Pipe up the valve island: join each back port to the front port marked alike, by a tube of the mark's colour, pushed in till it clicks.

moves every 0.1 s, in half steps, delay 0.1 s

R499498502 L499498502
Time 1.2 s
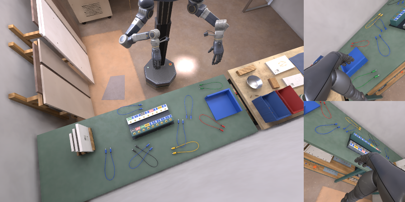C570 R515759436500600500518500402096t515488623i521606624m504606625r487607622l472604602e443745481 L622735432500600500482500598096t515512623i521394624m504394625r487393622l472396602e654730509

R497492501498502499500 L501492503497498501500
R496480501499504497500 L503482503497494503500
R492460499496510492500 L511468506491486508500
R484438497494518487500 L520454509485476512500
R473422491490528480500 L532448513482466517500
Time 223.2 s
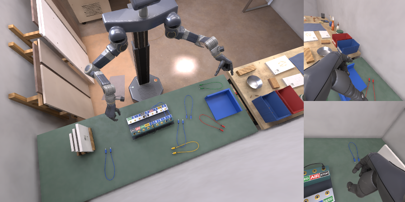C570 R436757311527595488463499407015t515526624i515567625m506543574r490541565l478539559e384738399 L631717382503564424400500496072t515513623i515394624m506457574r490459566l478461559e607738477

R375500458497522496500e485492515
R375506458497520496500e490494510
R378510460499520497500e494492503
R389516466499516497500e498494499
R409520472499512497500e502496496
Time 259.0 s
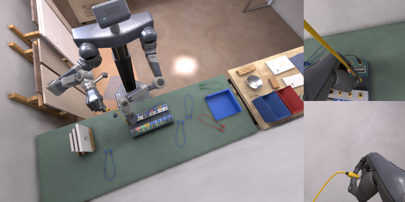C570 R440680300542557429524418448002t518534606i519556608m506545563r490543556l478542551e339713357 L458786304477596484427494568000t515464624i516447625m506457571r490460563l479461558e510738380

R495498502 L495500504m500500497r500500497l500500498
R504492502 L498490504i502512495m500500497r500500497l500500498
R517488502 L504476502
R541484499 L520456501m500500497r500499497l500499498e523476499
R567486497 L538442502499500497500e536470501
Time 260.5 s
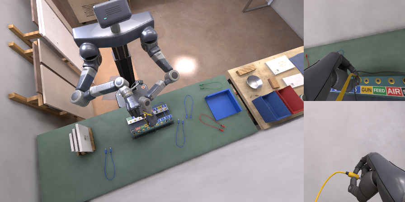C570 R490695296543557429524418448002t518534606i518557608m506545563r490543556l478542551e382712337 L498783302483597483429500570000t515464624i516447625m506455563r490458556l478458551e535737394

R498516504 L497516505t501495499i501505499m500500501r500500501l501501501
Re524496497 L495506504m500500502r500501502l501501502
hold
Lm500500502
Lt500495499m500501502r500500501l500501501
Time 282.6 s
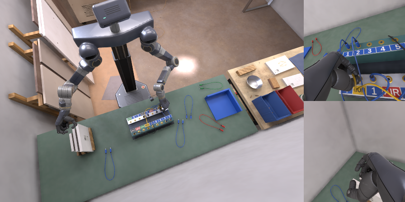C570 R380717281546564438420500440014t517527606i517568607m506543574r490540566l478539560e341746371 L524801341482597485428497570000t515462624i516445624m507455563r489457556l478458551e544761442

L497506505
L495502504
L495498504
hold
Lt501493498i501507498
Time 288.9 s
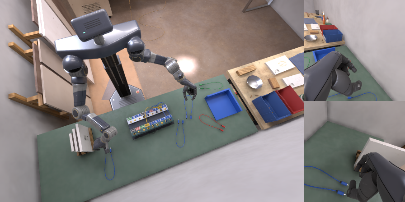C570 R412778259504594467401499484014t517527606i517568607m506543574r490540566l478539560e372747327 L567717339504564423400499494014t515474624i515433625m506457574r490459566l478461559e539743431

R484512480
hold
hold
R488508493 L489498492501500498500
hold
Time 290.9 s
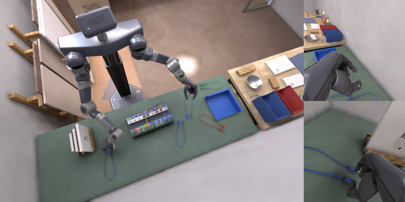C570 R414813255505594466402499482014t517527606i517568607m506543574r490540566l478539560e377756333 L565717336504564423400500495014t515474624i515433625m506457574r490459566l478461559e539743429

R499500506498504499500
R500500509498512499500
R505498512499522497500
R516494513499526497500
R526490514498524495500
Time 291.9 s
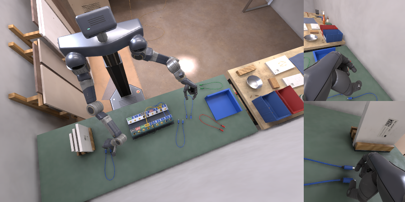C570 R413816257493594468401498517014t517527606i517568607m506543574r490540566l478539560e393749331 L565717336504564423400500495014t515474624i515433625m506457574r490459566l478461559e539743429

hold
hold
R528494506493482492500t500504500i500495500
R531496506493480492500
hold
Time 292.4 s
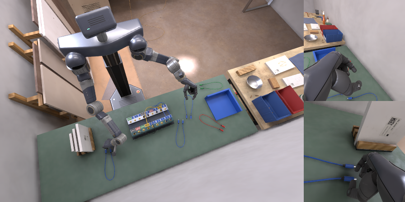C570 R414818257495594467401499513011t517528606i517566608m506543574r490540566l478539560e392749331 L565717336504564423400500495014t515474624i515433625m506457574r490459566l478461559e539743429

Rt500502500i500495500
Ri500495500
Rt500502500
R525476509t500503500i500495500
Rt500503500i500495500
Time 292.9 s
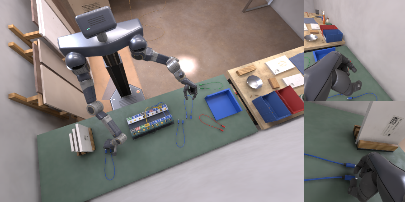C570 R414818256495594467401499512004t517532606i518559608m506543574r490540566l478539560e392750332 L565717336504564423400500495014t515474624i515433625m506457574r490459566l478461559e539743429

Rt500503500i500495500
Rt501503500i501495500
R527478510t500503500i500495499
Rt500503500
Rt500503500i500498500
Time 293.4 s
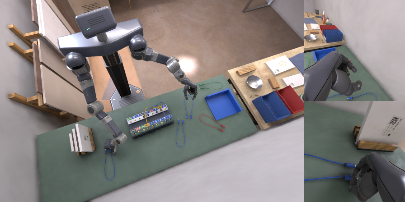C570 R414818256495594467401499512000t517537606i519552608m506543574r490540566l478539560e393749332 L565717336504564423400500495014t515474624i515433625m506457574r490459566l478461559e539743429

Rt500503500
R524476511t500504500
Rt500505500
Rt500502499i500498498
R527478510t500500498
Rt500494500i499504499
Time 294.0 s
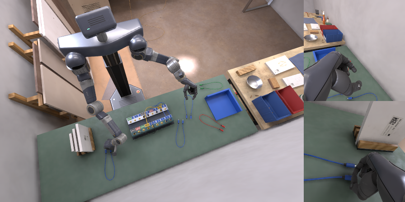C570 R414818256495594467401499512000t517540607i519552608m506543574r490540566l478539560e393749332 L565717336504564423400500495014t515474624i515433625m506457574r490459566l478461559e539743429

R527476510t500489500i498513500
Rt500488500i498516500
R525476509493490492500t500491500
hold
R524478511
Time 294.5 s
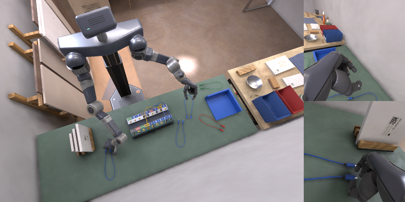C570 R414818256495594466401499512014t517527606i517568607m506543574r490540566l478539560e392750332 L565717336504564423400500495014t515474624i515433625m506457574r490459566l478461559e539743429

hold
hold
R527476508496490491500
hold
hold
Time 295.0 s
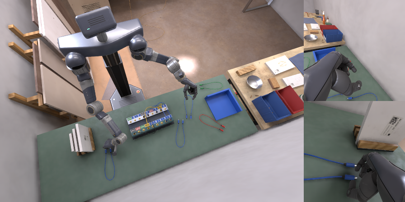C570 R414818256496594466401499512014t517526606i517568607m506543574r490540566l478539560e392750332 L565717336504564423400500495014t515474624i515433625m506457574r490459566l478461559e539743429

R527478508
hold
hold
R526474507495486493500
R524470506495480493500
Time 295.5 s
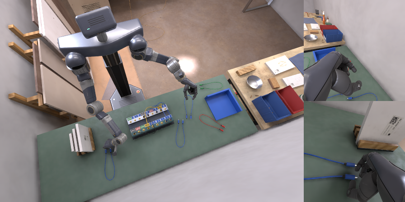C570 R415817256496594466401500510014t517526606i517568607m506543574r490540566l478539560e391750332 L565717336504564423400500495014t515474624i515433625m506457574r490459566l478461559e539743429

R518468505495474493500
R512468502496468495500
R507472499496464495500
R505480498497466496500
R502488501498476499500
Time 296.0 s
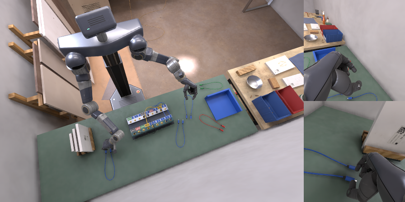C570 R415813255505594466401501489014t517526606i517568607m506543574r490540566l478539560e381755333 L565717336504564423400500495014t515474624i515433625m506457574r490459566l478461559e539743429

R500492504498484499500
hold
hold
hold
R494504511
R492510519500500500500
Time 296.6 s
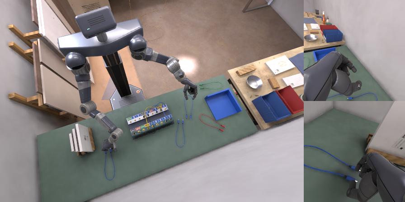C570 R415812255508594466402501479014t517526606i517568607m506543574r490540566l478539560e376757335 L565717336504564423400500495014t515474624i515433625m506457574r490459566l478461559e539743429

R487518527e533488490
R485524533499500502500
R485526528501500503500
R489524521
R491524513
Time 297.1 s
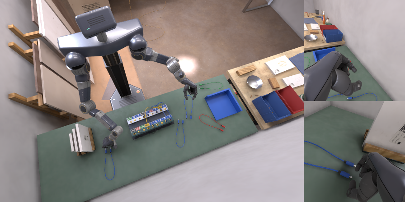C570 R414817261507594466402500480014t517526606i517568607m506543574r490540566l478539560e374760337 L565717336504564423400500495014t515474624i515433625m506457574r490459566l478461559e539743429

R492522507
R494516503
R494512499
R495506493500500500500
R497502489
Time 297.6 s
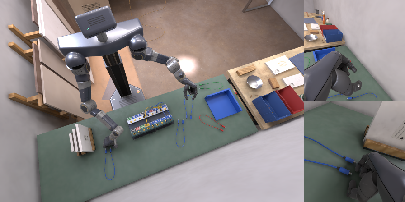C570 R414822261507594466402500480014t517526606i517568607m506543574r490540566l478539560e375761338 L565717336504564423400500495014t515474624i515433625m506457574r490459566l478461559e539743429

R497498489
R499496490
R501496489
R506494489499498497500
R508492493
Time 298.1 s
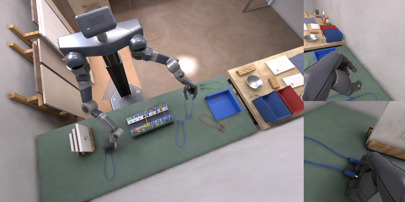C570 R414823257506594466402499481014t517526606i517568607m506543574r490540566l478539560e379758336 L565717336504564423400500495014t515474624i515433625m506457574r490459566l478461559e539743429

R507492499
R508490502
hold
R511490506497494496500
hold
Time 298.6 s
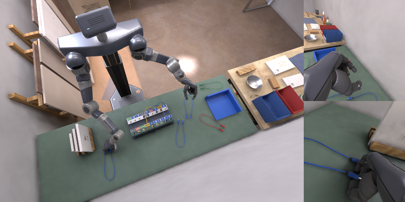C570 R414823255506594467402500482014t517526606i517568607m506543574r490540566l478539560e381757335 L565717336504564423400500495014t515474624i515433625m506457574r490459566l478461559e539743429

hold
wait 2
R510490507
R512488507
R514486508
R512486507
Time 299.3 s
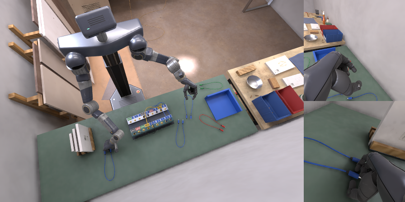C570 R415823255506594466402500481014t517526606i517568607m506543574r490540566l478539560e381757335 L565717336504564423400500495014t515474624i515433625m506457574r490459566l478461559e539743429

hold
hold
R506484506
R503474506
R501464507
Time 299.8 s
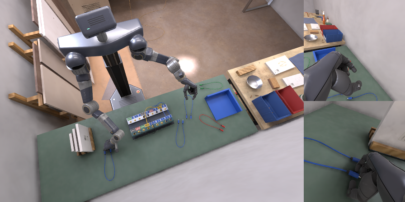C570 R415821255506594466402500481014t517526606i517568607m506543574r490540566l478539560e380757334 L565717336504564423400500495014t515474624i515433625m506457574r490459566l478461559e539743429

R501458507
R499462506
R500472504498498499500
R498484504
hold
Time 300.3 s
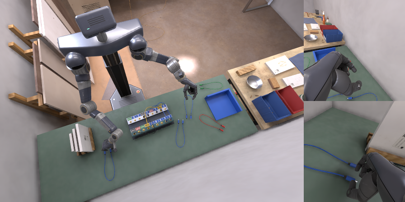C570 R415813255507594466402500481014t517526606i517568607m506543574r490540566l478539560e377756334 L565717336504564423400500495014t515474624i515433625m506457574r490459566l478461559e539743429

R499498506
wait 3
R497498505
R497500505
hold
hold
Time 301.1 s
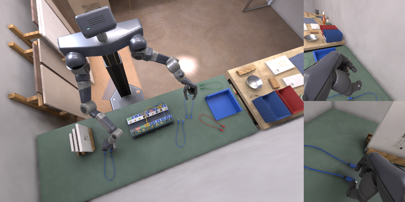C570 R415813255507594466402500481014t517526606i517568607m506543574r490540566l478539560e377757334 L565717336504564423400500495014t515474624i515433625m506457574r490459566l478461559e539743429

hold
R495500504500490500500
R495502504500482500500
R494502506500474500500e507488490
R493504505500466500500
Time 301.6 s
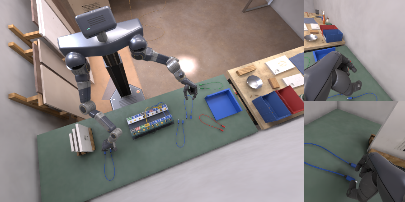C570 R415813255511594467405500469014t517526606i517568607m506543574r490540566l478539560e373758335 L565717336504564423400500495014t515474624i515433625m506457574r490459566l478461559e539743429

R491508504502464501500
R494510506502464501500
R494514506500468500500
R495520504500474500500
R495528504500486500500
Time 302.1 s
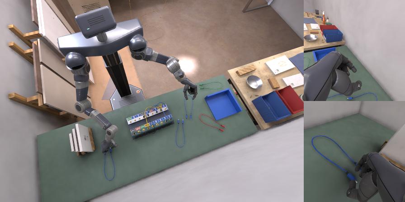C570 R415816256520594473419500441014t517526606i517568607m506543574r490540566l478539560e363762340 L565717336504564423400500495014t515474624i515433625m506457574r490459566l478461559e539743429

R493532505
R493528505
R493518505
R493508505
hold
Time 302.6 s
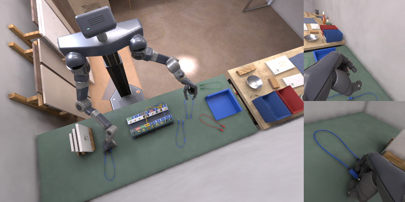C570 R415822256521594473420500440014t517526606i517568607m506543574r490540566l478539560e364763341 L565717336504564424400500495014t515474624i515433625m506457574r490459566l478461559e539743429

R494502503
hold
R494502503500502500500t500504500i500496500
R492506502500516500500t500505500
R492510502500530500500i500495500
R495506504499536502500i500495500e586462458
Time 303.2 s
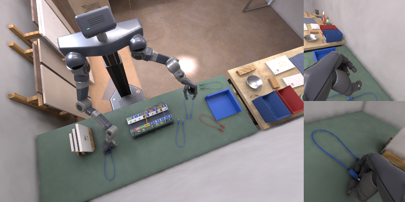C570 R415823255518594471415500448009t517530606i518565608m506543574r490540566l478539560e368762340 L565717336504564423400500495014t515474624i515433625m506457574r490459566l478461559e539743429

R494504506501538503500i500495500
R500502504500536500500t500501500i500495500
R506498506499532497500t501502501i501495500
R507496508500518496500t501502501i501495500
R509496509500504496500t501499501i500499500
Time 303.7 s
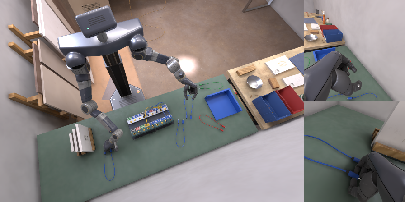C570 R415823255508594466403499477003t517533606i518559608m506543574r490540566l478539560e379757335 L565717336504564423400500495014t515474624i515433625m506457574r490459566l478461559e539743429

R507496508499498497500t501504498i501495497m500500498r500501498l500500499
Rt501511494i502490493m500500497r500500497l501500497
R510496507t502516492i503486491m500500497
Rm500500497r500500497
Rt501515493i502486492m500500497r500500497l501500498
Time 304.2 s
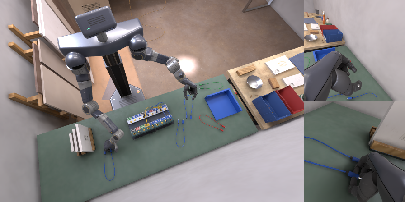C570 R415823255507594466402500481000t518535605i519557606m506543572r490540564l479539557e380757335 L565717336504564424400500495014t515474624i515433625m506457574r490459566l478461559e539743429

Rm500500497r500500497l500500498
Rm500500497r500500497l500500498
Ri502485492m500500497r500500497l500500498
hold
R503486506t502515492m500500497r500501498l500501498
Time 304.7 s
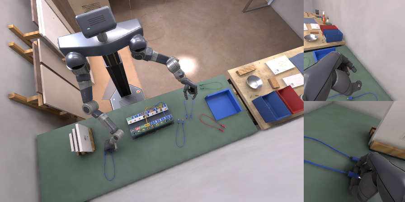C570 R415823255507594466402500481000t517535605i520557607m506543567r491540560l479540554e381757335 L565717336504564423400500495014t515474624i515433625m506457574r490459566l478461559e539743429

R503472506
R499446506496496500500t503512493i502488493m500501497r499501498l500501498
R494420506494494499500t502507496i501493496r499501498l500501498
R497398505491490500500t502507497e496470477
R499382506487486500500t501509495i501492495m500501499r500502499l500501499e494466474
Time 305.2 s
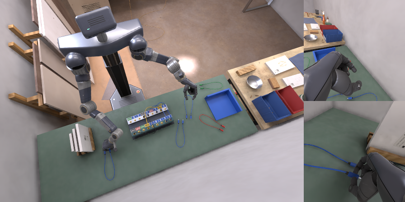C570 R414813255507593465402500479000t517535605i519556607m506544563r490541557l478541552e375757335 L565717335504564424400500495014t515474624i515433625m506457574r490459566l478461559e539743429

R499378506484482500500t502510495i502490494e492468477
R496382507483478502500t502512493i503488493e493468476
R496382507482474504500t502514492i503487492e491464475
R495380509481472506500t502515491i503485491e491462475
R496380511480470507500e492458473
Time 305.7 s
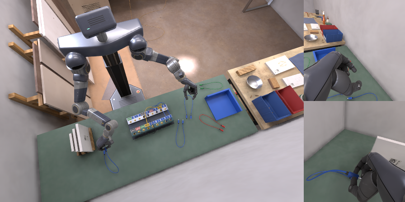C570 R416779256515587453408494461001t517535605i518557607m506545562r490543556l478542551e363753332 L565717336504564423400500495014t515474624i515433625m506457574r490459566l478461559e539743429

R498382512479466509500e490454472
R498382512477464513500e487452474
R499382515476462514500e484450475
R498384520474458518500e480446478
R498386520475458521500e478446481
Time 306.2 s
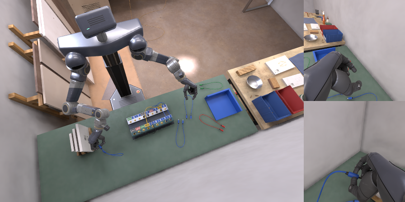C570 R416744259523578442427475437001t517535605i519556608m506545562r490543556l478542551e351743329 L565717336504564423400500495014t515474624i515433625m506457574r490459566l478461559e539743429

R497390521475458521500e478446486
R499394522472458521500e476446489
R500400525471458523500e474448493
R501406528470458525500e477448496
R502410530472460526500e476450498
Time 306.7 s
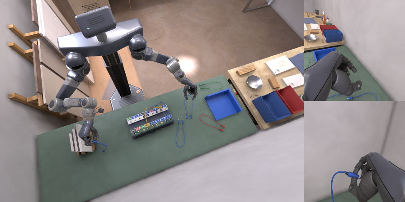C570 R418714264533568435465444425001t517535605i519556608m506545562r490543556l478542551e336730330 L565717336504564423400500495014t515474624i515433625m506457574r490459566l478461559e539743429

R501414532472460526500e481448501
R503418536470462525500e483448502
R503420540470464525500e486446501
R504428543477470522500e498444495
R504436543482478515500e507446488
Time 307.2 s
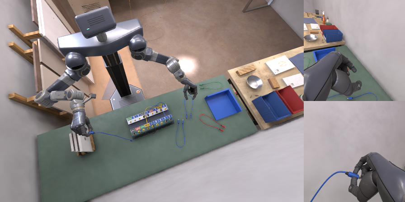C570 R421688274541559430513421441001t517535605i519556608m506545562r490543556l478542551e320713339 L565717336504564423400500495014t515474624i515433625m506457574r490459566l478461559e539743429

R501452535488486509500e516454484
R500470525494492503500i502486492
R497484514t502510495i501490495
Rt502506497i501494497
hold
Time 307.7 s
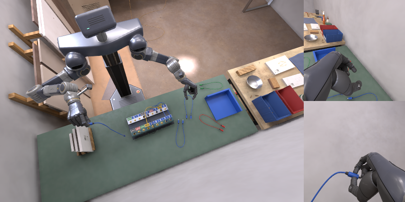C570 R423678281543556430524417449001t517535606i518556608m506545562r490543556l478542551e318707341 L565717336504564423400500495014t515474624i515433625m506457574r490459566l478461559e539743429

hold
hold
hold
R491500504
R488500505
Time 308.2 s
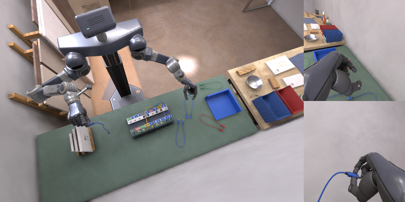C570 R423678281544556430524417449001t518535606i520557608m506545562r490543556l478542551e318707341 L565717336504564424400500495014t515474624i515433625m506457574r490459566l478461559e539743429

R487500502
hold
hold
R492500502
hold
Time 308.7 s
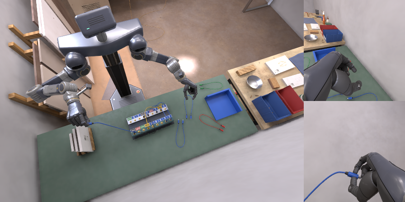C570 R422678281544556430524417449001t518535606i520557608m506545562r490543556l478542551e318707342 L565717336504564423400500495014t515474624i515433625m506457574r490459566l478461559e539743429

hold
hold
hold
hold
hold
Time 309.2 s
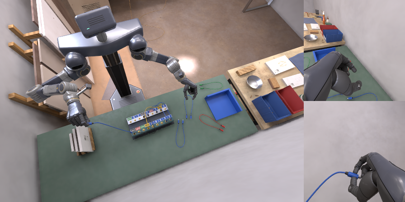C570 R422678281544556430524417449001t518535606i520557608m506545562r490543556l478542551e318707342 L565717336504564423400500495014t515474624i515433625m506457574r490459566l478461559e539743429

hold
hold
hold
hold
hold
